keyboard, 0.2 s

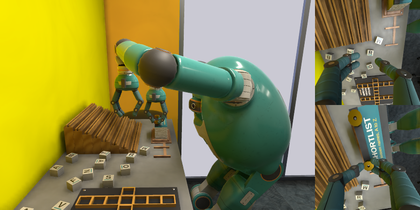R -8 315 969, 1 100 0, 98 -1 -20, 14, tips 0 -16 144, 12 15 146, -12 16 146. L -114 232 810, 0 100 0, 99 0 -16, 35, tips 0 26 146, 12 -26 147, -12 -26 147. Base. Camera 414, 0 24 97, 100 1 0

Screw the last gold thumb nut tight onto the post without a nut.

R> w1 e23 x14 thumb 0 -1 1 index 0 1 1 middle 0 1 0
